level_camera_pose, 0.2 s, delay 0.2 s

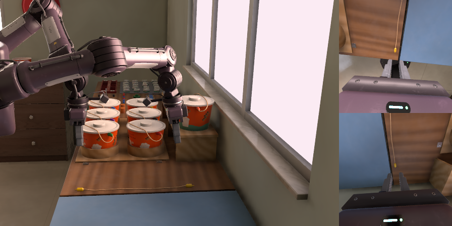R 35 455 1254, 14 99 2, -10 0 99, 20. L -294 456 1214, 0 100 0, 14 0 -99, 20. Base. Camera 644, 1 28 96, 100 -2 0
R509614564514599502490500599020 L427614553500600500514500401020 B500500500

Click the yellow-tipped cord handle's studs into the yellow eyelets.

R514629564513599502489500599020 L427629553500600500513500401020
